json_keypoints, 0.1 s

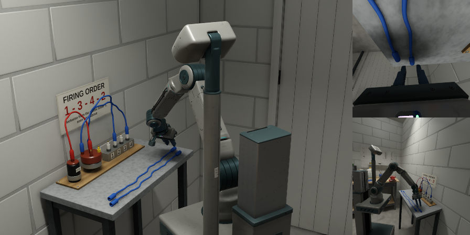R 612 -84 54, 33 -54 -78, 85 53 -1, 27. Base. Camera -1043 820 850, 82 -47 -33, -50 -87 -2
{"arm": {"points": [573.3, -19.6, 147.5, 592.3, -96.8, 54.4, 632.6, -71.8, 54.1]}, "base": [0.0, 0.0, 0.000]}

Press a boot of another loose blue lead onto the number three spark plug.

{"arm": {"points": [585.5, -35.3, 122.5, 605.3, -112.3, 29.6, 645.5, -87.0, 29.3]}}
